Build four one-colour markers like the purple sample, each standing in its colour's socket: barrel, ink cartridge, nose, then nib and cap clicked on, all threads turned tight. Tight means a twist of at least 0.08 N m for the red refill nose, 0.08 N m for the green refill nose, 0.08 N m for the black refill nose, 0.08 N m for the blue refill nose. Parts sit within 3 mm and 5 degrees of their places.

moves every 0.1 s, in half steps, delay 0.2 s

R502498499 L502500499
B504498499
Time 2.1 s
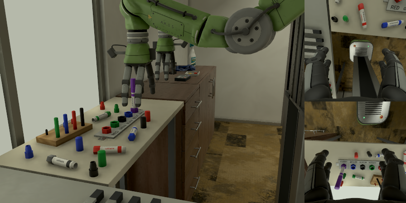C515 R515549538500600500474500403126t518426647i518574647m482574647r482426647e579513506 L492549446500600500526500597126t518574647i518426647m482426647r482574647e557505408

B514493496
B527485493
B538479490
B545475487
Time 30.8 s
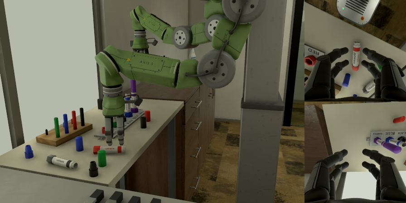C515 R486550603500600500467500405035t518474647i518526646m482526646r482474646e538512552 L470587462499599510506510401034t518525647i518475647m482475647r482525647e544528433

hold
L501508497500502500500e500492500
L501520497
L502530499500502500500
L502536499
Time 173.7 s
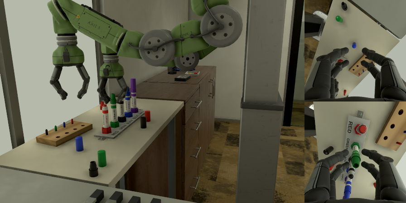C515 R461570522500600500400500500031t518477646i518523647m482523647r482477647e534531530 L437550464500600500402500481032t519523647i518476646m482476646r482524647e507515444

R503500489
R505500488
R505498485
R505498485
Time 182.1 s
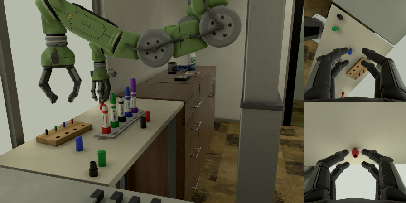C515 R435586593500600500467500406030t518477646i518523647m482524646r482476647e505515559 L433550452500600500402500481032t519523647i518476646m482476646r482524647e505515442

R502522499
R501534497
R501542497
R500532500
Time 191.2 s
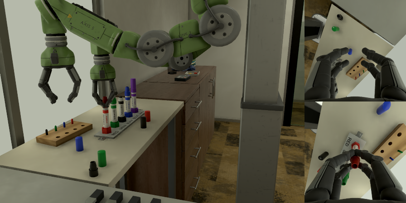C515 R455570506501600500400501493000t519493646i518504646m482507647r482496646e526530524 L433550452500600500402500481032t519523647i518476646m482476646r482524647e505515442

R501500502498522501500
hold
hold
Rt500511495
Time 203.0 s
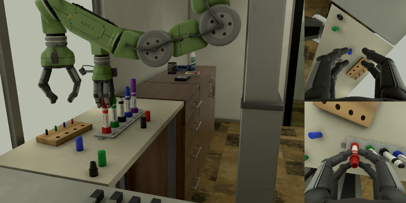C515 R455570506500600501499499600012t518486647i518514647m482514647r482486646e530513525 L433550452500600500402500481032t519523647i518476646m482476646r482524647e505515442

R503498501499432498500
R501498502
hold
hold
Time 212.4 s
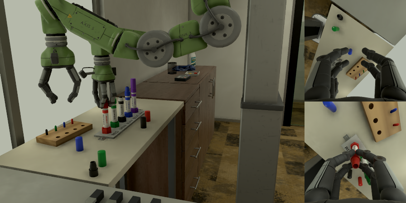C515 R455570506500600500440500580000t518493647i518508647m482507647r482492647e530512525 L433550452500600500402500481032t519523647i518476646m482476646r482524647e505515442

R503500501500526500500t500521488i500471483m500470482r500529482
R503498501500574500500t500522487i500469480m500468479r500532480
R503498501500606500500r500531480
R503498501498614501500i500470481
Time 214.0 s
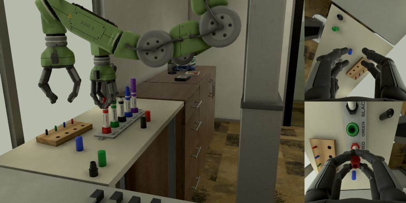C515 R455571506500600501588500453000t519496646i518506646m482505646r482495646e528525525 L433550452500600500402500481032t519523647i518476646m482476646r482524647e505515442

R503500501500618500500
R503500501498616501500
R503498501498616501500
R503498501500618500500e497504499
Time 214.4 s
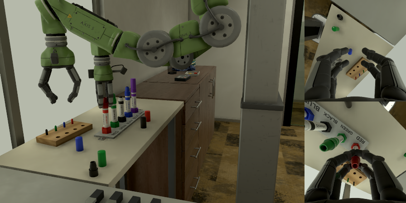C515 R455571506500600501519501402000t519496646i518505646m482505646r482496646e527529524 L433550452500600500402500481032t519523647i518476646m482476646r482524647e505515442

R501498502500616500500
R503500501500616500500m500469480e497502499
R503500501500618500500i500474483r500528482e499498498
R503498501501618502500e499498498
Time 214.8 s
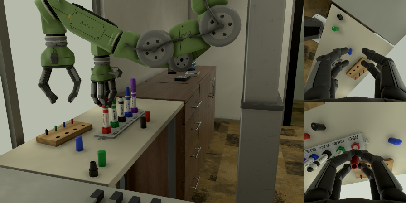C515 R455571506500600500436500423000t519496646i518502644m482504646r482498645e526532524 L433550452500600500402500481032t519523647i518476646m482476646r482524647e505515442

R504498502501618502500
R503500501498616501500
R501498502498590501500i500476485
R501498502500542500500r500526483
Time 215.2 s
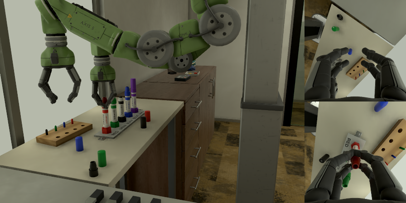C515 R455571506500600501400500501000t519494647i518501643m482506647r482499645e526532524 L433550452500600500402500481032t519523647i518476646m482476646r482524647e505515442

hold
Rt500525485m500467478
R504498500500500500500
hold
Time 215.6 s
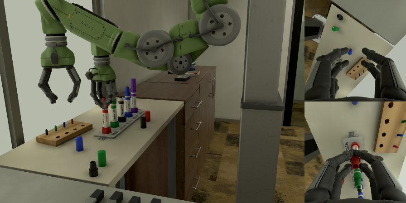C515 R455571506500600500409500541000t519493648i518501643m482507648r482499644e525534524 L433550452500600500402500481032t519523647i518476646m482476646r482524647e505515442

R503500501
Rm500465477
hold
Rt499522487i500479487m500469480r500522485
Rt499507494i500496496m500486490r500505495
Rt499490498i500515502m500507497r500485501
Rt500484499i500523504m500516499r500477503
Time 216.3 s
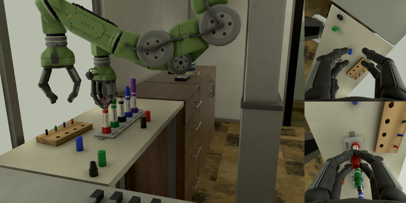C515 R455571506500600500409500541000t519492648i518501643m482508648r482499644e525534524 L433550452500600500402500481032t519523647i518476646m482476646r482524647e505515442

hold
Ri500516503m500512501r500487502
Rt500498500i500506500m500504500
Ri500501500r500499500
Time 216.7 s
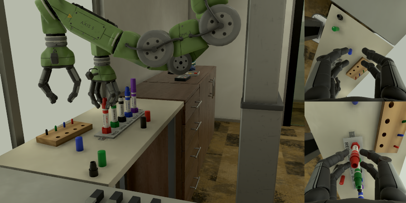C515 R455571506500600500409500541028t519477646i518521646m482522646r482479646e525534524 L433550452500600500402500481032t519523647i518476646m482476646r482524647e505515442

R503498501500478500500m500499500
R503498501500436500500
R503498501500408500500
R503498501500400500500
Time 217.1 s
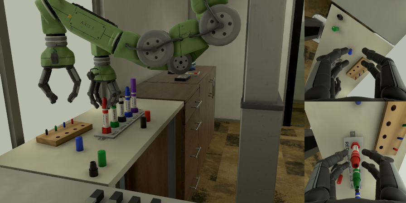C515 R455571506500600500404500529032t519476646i518524646m482524646r482477647e525534524 L433550452500600500402500481032t519523647i518476646m482476646r482524647e505515442

R503498501500422500500
R503498498500464500500
R505498492
R506498490
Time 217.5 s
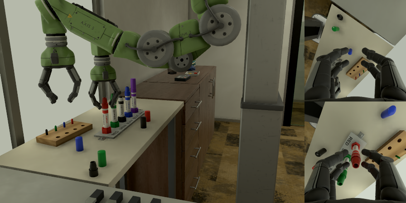C515 R455571506500600501405500467031t519476646i518523647m482524647r482477647e526531524 L433550452500600500402500481032t519523647i518476646m482476646r482524647e505515442

R506500487
R508500486
R507498489
R505498492
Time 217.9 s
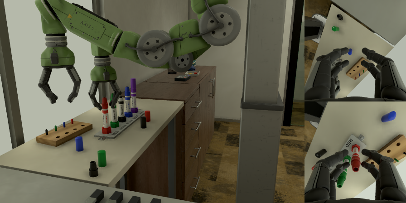C515 R456571503500600501406500467031t519476646i518523647m482523647r482477647e526531524 L433550452500600500402500481032t519523647i518476646m482476646r482524647e505515442

hold
hold
hold
Re505490501
hold
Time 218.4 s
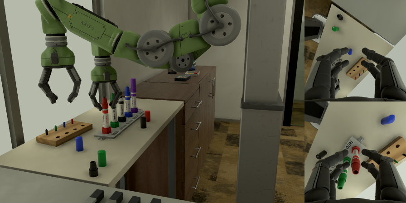C515 R457571501500600501406500467031t519476646i518523647m482523647r482477647e527531523 L433550452500600500402500481032t519523647i518476646m482476646r482524647e505515442

hold
hold
R503498498
hold
hold
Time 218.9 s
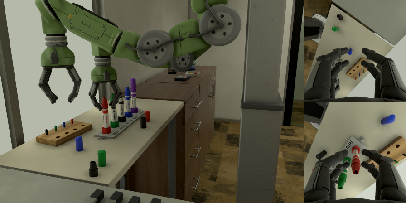C515 R457571501500600501406500467031t519476646i518523647m482523647r482477647e527531523 L433550452500600500402500481032t519523647i518476646m482476646r482524647e505515442

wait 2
Rm500487499r500513499
Rm500480493r500520493
Rm500480492r500520492
Rm500480492r500520492
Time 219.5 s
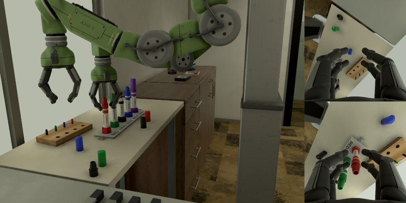C515 R457570501500600501406500467031t519476646i518523647m482521646r482479646e527531523 L433550452500600500402500481032t519523647i518476646m482476646r482524647e505515442

Rm500481491r500519491
hold
hold
Rm500481492r500519492
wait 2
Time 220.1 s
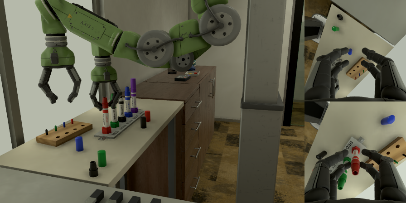C515 R457571501500600501406500467031t519476646i518523647m482517645r482483645e527531523 L433550452500600500402500481032t519523647i518476646m482476646r482524647e505515442

R499500498500518500500
R496500498500536500500
R497498499500546500500
R496498500498550501500
R494498501499550503500
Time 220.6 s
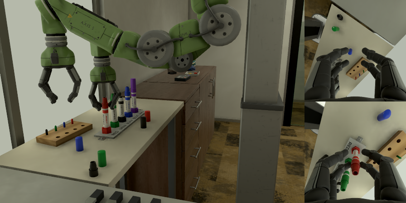C515 R456571501501600501401501484031t519476646i518523647m482517645r482483645e526531523 L433550452500600500402500481032t519523647i518476646m482476646r482524647e505515442

R496498500501546502500
R497498502500542500500
R497498502500536500500
R499498503500530500500
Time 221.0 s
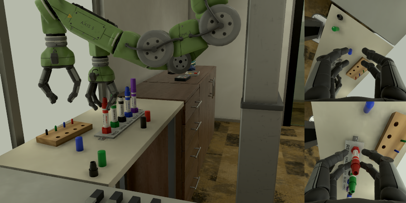C515 R454571501500600500402500520031t519476646i518523647m482517645r482483645e524533522 L433550452500600500402500481032t519523647i518476646m482476646r482524647e505515442

R501498502500522500500
R501498502500512500500
hold
hold
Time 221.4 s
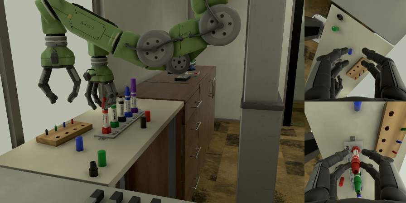C515 R454571501500600500408500539031t519476646i518523647m482518645r482483645e523533522 L433550452500600500402500481032t519523647i518476646m482476646r482524647e505515442

Rt500499500i500501500m500503499r500497499
Rm500512499r500489499
Rr500490498
Rm500511500r500488500
Rm500501501r500497501
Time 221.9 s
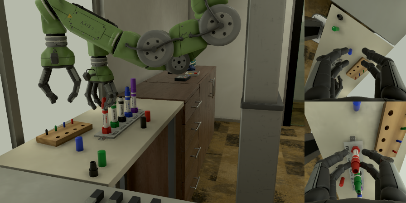C515 R453571501500600500408500539033t519475646i518524647m482521645r482480644e523533522 L433550452500600500402500481032t519523647i518476646m482476646r482524647e505515442

Rm500497502r500502502
Rm500495502r500504502
hold
Rr500502501
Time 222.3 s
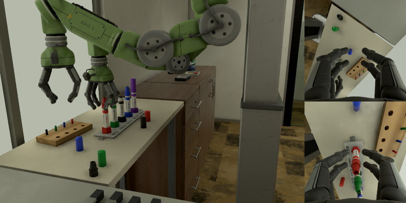C515 R453571501500600500408500539033t519475646i518524647m482528645r482472645e523533522 L433550452500600500402500481032t519523647i518476646m482476646r482524647e505515442

hold
hold
R503484501t500501500i500497499m500497499r500503499
R503468501t500507498i500489497m500489497r500510497
R503452501t500502499i500497499m500497499r500503499
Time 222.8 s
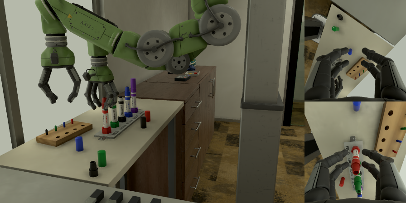C515 R453571501501600500408500539033t519475646i518524647m482525647r482475647e523533522 L433550452500600500402500481032t519523647i518476646m482476646r482524647e505515442

R502444503t500499501i500503501m500502501r500498501
R509452523500498500500
R518468550500494500500
R529478580500480500500
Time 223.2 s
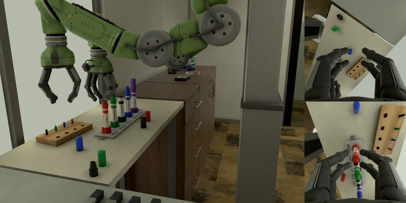C515 R453561501500600500408500539026t519478646i518520645m482520645r482480645e522526522 L433550452500600500402500481032t519523647i518476646m482476646r482524647e505515442

R536480604500466500500m500501500
R540482618500460500500
R540484623502456499500
R540486623502454499500
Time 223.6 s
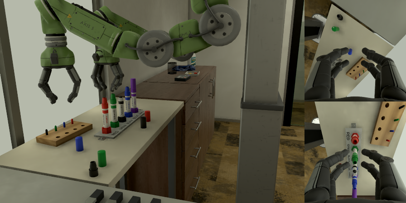C515 R459555517500600500403500525031t519476647i518523646m482523647r482477646e530521528 L433550452500600500402500481032t519523647i518476646m482476646r482524647e505515442

R539488621502454499500
R539488621502454499500
R540488623503454498500
R541490624503454498500e507490524
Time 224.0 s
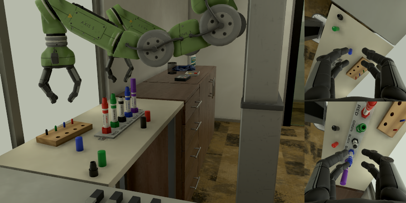C515 R467552544499600499400499492031t519476647i518524646m482523647r482477646e539516535 L433550452500600500402500481032t519523647i518476646m482476646r482524647e505515442

R543490623502454499500e497498527
R540492623502454499500e492496530
R538492619502456499500e488494535
R536496604502466499500e488494535
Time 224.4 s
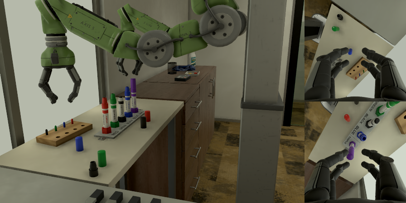C515 R476550571500600499409499458031t519476647i518524646m482523647r482477646e542513540 L433550452500600500402500481032t519523647i518476646m482476646r482524647e505515442

R529500585503478501500e491496531
R520504558504488500500e493500523
R513506534e494502513
R506504515
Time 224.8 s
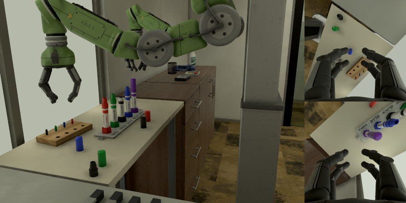C515 R483549594500600499423499436031t519476647i518524646m482523647r482477646e539512548 L433550452500600500402500481032t519523647i518476646m482476646r482524647e505515442

R502500503
hold
hold
hold
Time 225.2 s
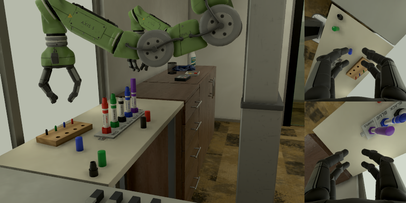C515 R485550598500600500424500435031t519476647i518524646m482523647r482477646e539512549 L433550452500600500402500481032t519523647i518476646m482476646r482524647e505515442

hold
hold
R501500497
hold
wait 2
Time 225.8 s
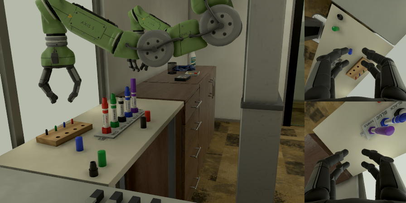C515 R484550598500600501424501435031t519476647i518524646m482523647r482477646e539512549 L433550452500600500402500481032t519523647i518476646m482476646r482524647e505515442

B500497500
B499488500
B497475500
B496462500
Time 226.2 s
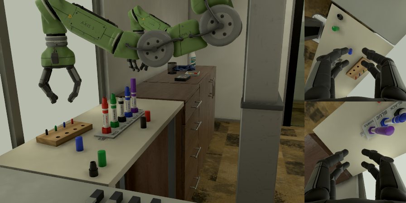C515 R484550599500600501424501435031t519476647i518524646m482523647r482477646e539512550 L434550452500600500402500481032t519523647i518476646m482476646r482524647e505515442

B495453500
B494448499
B494447499
B494449500
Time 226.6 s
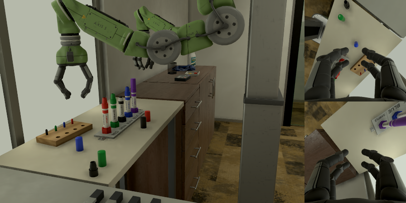C515 R492550615500600501424501435031t519476647i518524646m482523647r482477646e545512563 L441550469500600500402500481032t519523647i518476646m482476646r482524647e512515456

R499496491500498500500 B495455500
B496464500
B497476500
B499488500
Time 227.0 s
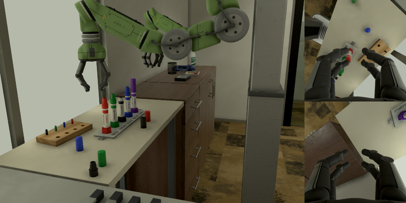C515 R502550636500600500424500435031t519476647i518524646m482523647r482477646e555512584 L451550489500600500402500482032t519523647i518476646m482476646r482524647e521515477

hold
hold
hold
hold
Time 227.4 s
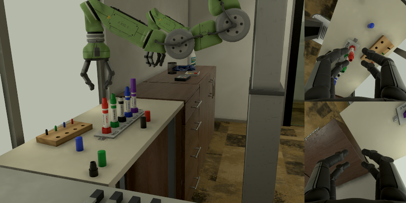C515 R504550639500600500424500434031t519476647i518524646m482523647r482477646e558512590 L453550493500600500402500482032t519523647i518476646m482476646r482524647e524515483

hold
R505500504
hold
hold
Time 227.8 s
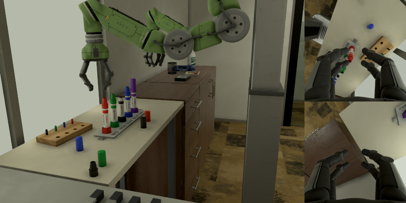C515 R504550639500600500425500434031t519476647i518524646m482523647r482477646e558512590 L452550492500600500402500481032t519523647i518476646m482476646r482524647e524515482

hold
L501504483500496500500t500499500i500501500m500501500r500499500
L504510467500488500500
L508522447500464500500t500489497i500514496m500514496r500485496
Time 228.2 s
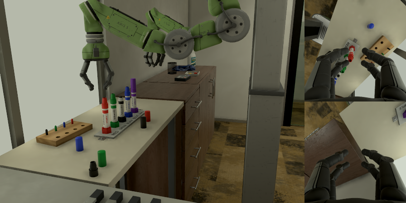C515 R504550639500600500425500434031t519476647i518524646m482523647r482477646e558512590 L452550492500600500402500481032t519523647i518476646m482476646r482524647e524515483

L508532428500436500500t500498500i500502500m500502500r500498500
L510538415500414500500t500493498i500509497m500509497r500491497
L508544409500400500500t500503501i500496502m500496502r500504502
L507546407498394501500
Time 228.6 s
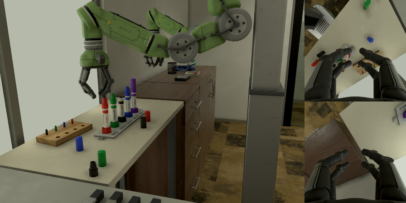C515 R504550639500600500425500434031t519476647i518524646m482523647r482477646e558512590 L454556479500600500415500448019t519518646i518483645m482483645r482517645e526517480

L506544405498394501500
L509544406498394501500
L510546408498394501500
L510548408498394501500
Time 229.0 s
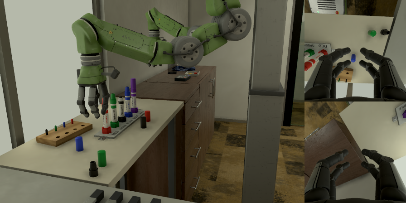C515 R504550639500600500425500434031t519476647i518524646m482523647r482477646e558512590 L455566459500600501479501402023t519519646i518480647m482480647r482519647e528520476

L507546410498396501500
L508544416500404500500
L507542426498416501500
L506534443497442499500
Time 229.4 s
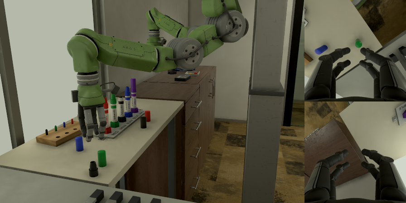C515 R504550639500600500425500434031t519476647i518524646m482523647r482477646e558512590 L457577439500600501555501417024t519520646i518480647m482480647r482519647e526522472

L504526460498470501500
L503518477498488501500
L503512489498496501500
hold
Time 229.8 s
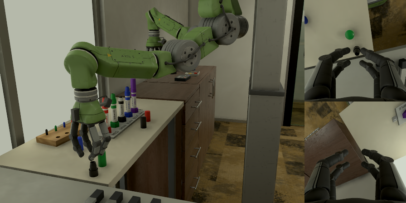C515 R504550639500600500425500434031t519476647i518524646m482523647r482477646e558512590 L458584427500600501582500443024t519520646i518480647m482480647r482519647e524523467

hold
hold
hold
hold
